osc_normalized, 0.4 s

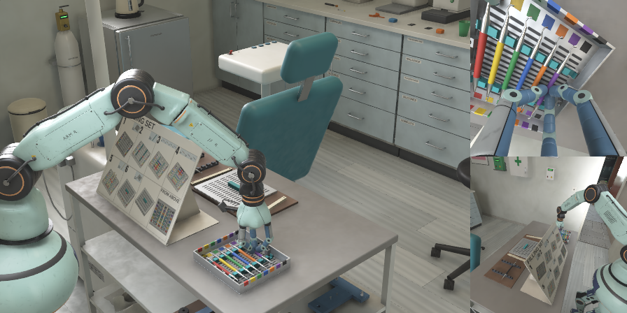R 462 -375 31, 2 0 -100, 100 -3 2, 3, tips 0 -11 146, 7 5 145, -7 6 144. Base. Camera -466 -1467 1015, 56 70 -44, 77 -63 -3

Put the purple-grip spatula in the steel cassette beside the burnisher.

[0.000, -0.002, -0.032, 0.000, 0.000, 0.000, 1.00, 0.000, 0.000, 0.000, 0.000, 0.000, 0.000, 0.000, 0.000, 0.000, 0.000, 0.000, 0.000]
